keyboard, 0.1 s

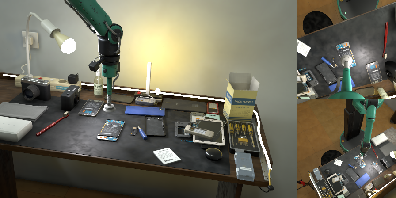R -108 550 1115, 0 100 0, -92 0 39, 40. Camera 646, 2 41 91, 100 -5 0

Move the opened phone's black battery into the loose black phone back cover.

> f7
